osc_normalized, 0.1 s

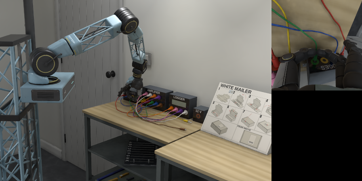R 502 598 43, -19 19 -96, -74 62 27, 0, tips 0 -13 159, 30 95 176, 0 8 161, -30 94 176. Base. Camera 548 -1797 757, -1 97 -26, 100 1 1

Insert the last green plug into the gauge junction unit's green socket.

[0.003, 0.012, 0.001, 0.000, 0.000, 0.000, 1.00, 0.000, 0.000, 0.000, 0.000, 0.000, 0.000, 0.000, 0.000, 0.000, 0.000, 0.000, 0.000, 0.000, 0.000, 0.000]
